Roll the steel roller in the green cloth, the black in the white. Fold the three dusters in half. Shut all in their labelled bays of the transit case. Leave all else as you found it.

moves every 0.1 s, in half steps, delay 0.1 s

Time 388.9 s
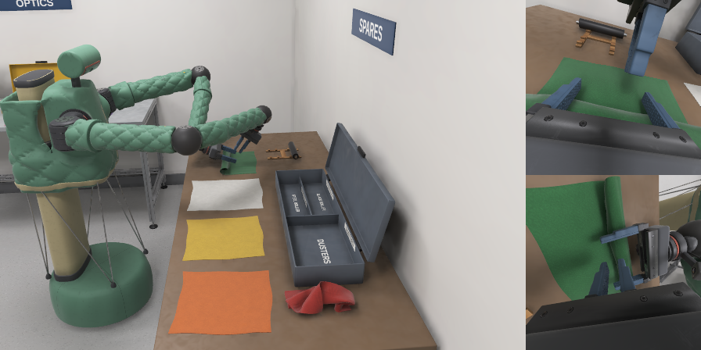C525 R465707769443582497418442495018e420654669 L463716774592538506506500400109e407639883

L516502501
L516502501
L514502502
L513502501
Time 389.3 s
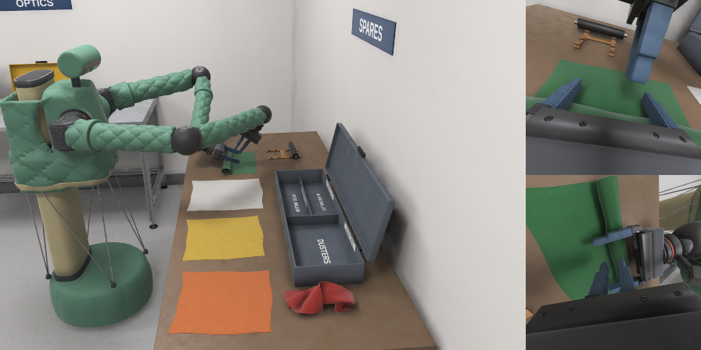C525 R465707769443582497418442495018e420654669 L467717774592538506506500400109e407639883

L516502501
L516502501
L516502501
hold
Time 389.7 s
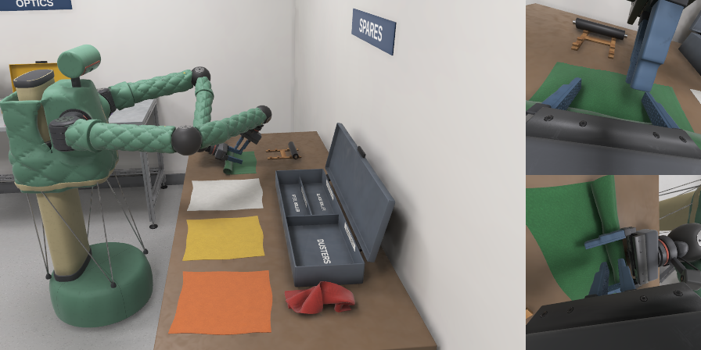C525 R465707769443582497418442495018e420654669 L471718774592538506506500400109e407640883

hold
hold
R500496493502500496504 L498492501
R501494482506502491516 L497484500e500496497
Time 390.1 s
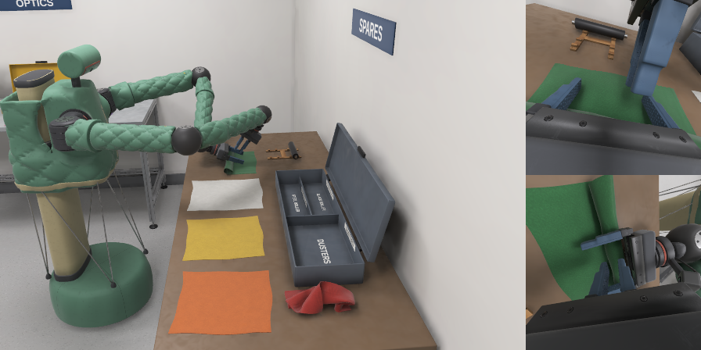C525 R465707769443582497418442495018e420654669 L472718774592538505506500400109e407640883

R506490464508504484500 L489474495501500494500e502492493
R507486448511506477521 L476470491500500490500e505496489
R506484441513506473500 L465470486501500487500
R507488438514506472514 L461474487501500487500
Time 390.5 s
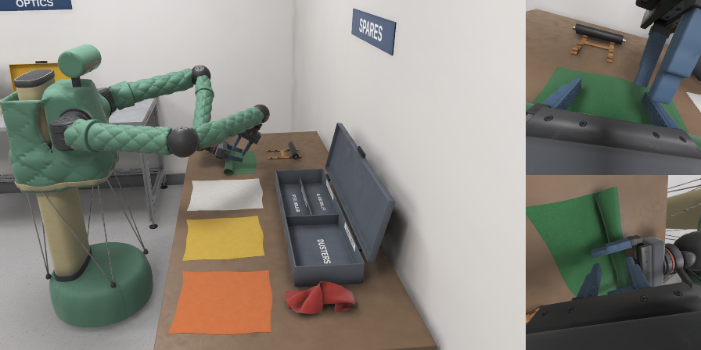C525 R466705761454589504411454495047e415652654 L469714773594534505506500400109e407637882

R509490434517504473500 L456478488501500484500
R508494430518502474512e456514413 L455486489501500482500
R503500426519498476500e453514416 L461494491501500484500
R500504423521496477513 L472502496
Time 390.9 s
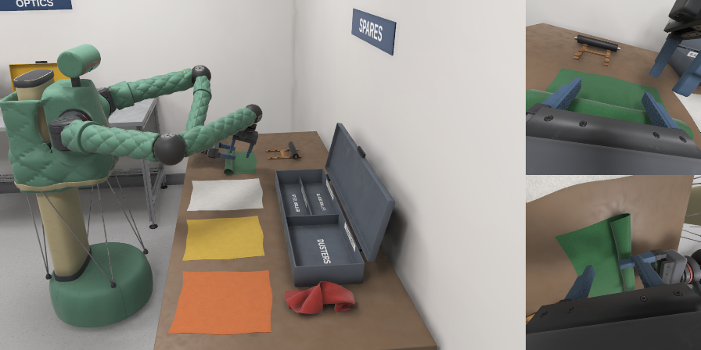C525 R468704746472595516404473492073e405652634 L460710770597523505505500400109e409638878

R500508426519494479500 L484510499500500497500
R502506424519494479512 L496510501
R500506426520494480500e444526430 L507508502500500500500
R502508424520494480509 L517504503500500503500
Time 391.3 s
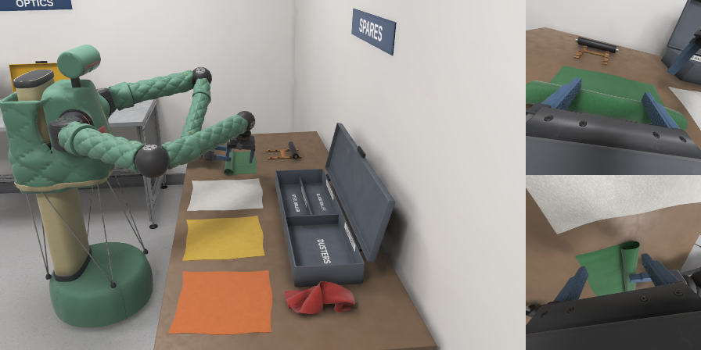C525 R469706732485595527402488486098e395657620 L457712770598521505505500400109e409640877

R500504433519494481500 L522504503499500506500
R499506444515496484503 L525504504499500506500
R500502460511496487500 L528504504499500506500e500500500
R499500476505498494500 L528504504500500507500
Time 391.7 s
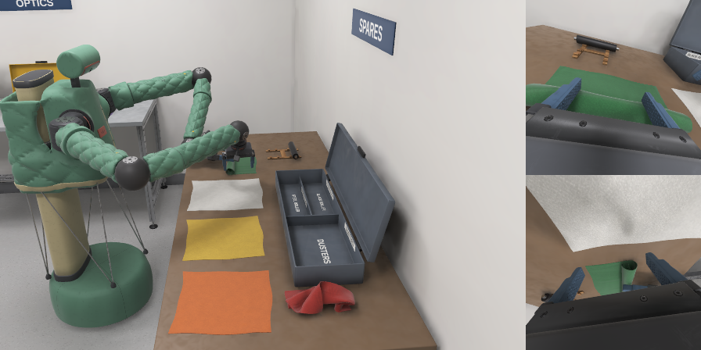C525 R469708716497591541402505481110e380662604 L463713770597523505506500400109e409640878

L531506505500500507500
R499498498502500499500 L531506505498500507500
L531506505499500506500
R497496500500500500500 L531506505500500507500
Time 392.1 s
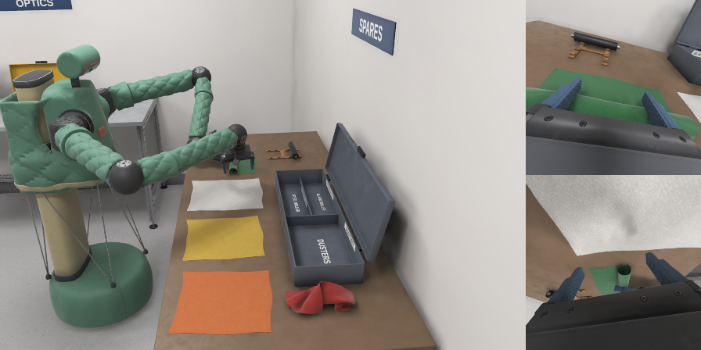C525 R469708714498591542402507481110e379662603 L469714771596527505506500400109e409640879

L530506503500500507500
L531506505499500506500
L531506505499500506500
L531506505500500507500
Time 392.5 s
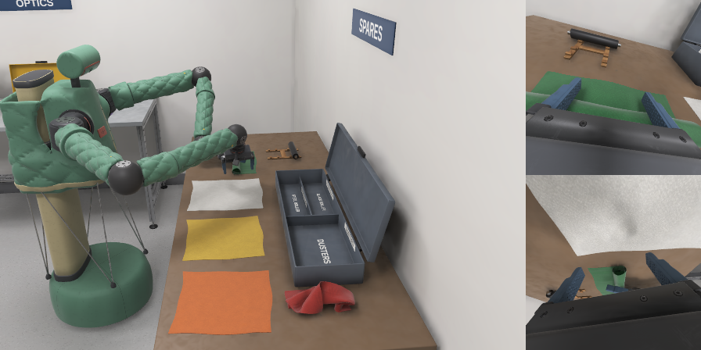C525 R469708714498591542402507481110e379663603 L476715771595532505506500400109e409640879

L530508503500500507500e504504495
L527508503499500506500e506504488
L526506505499500506500
L525506504
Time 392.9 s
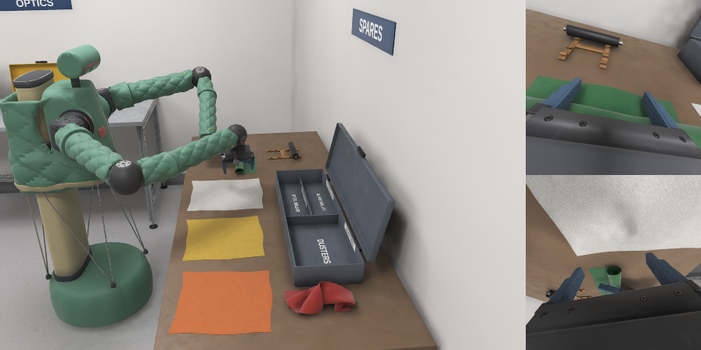C525 R469708714498591542402507481110e379662603 L482717771593536506506500400109e409639879

L524506505498500504500
L520504503
L512502503500500503500
hold
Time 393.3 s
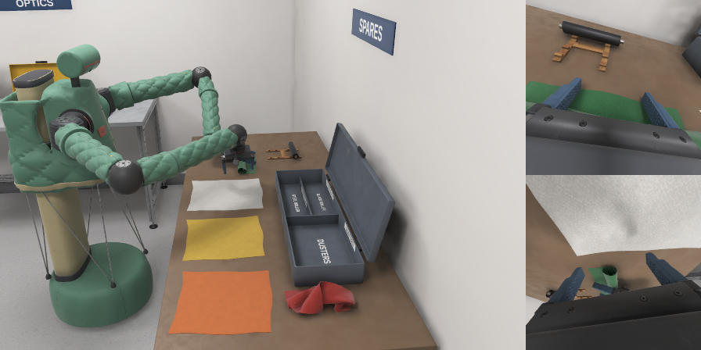C525 R469708714498591542402507481110e379662603 L487718772592539505506500400109e409640879

L498498501
hold
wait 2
R498498504
hold
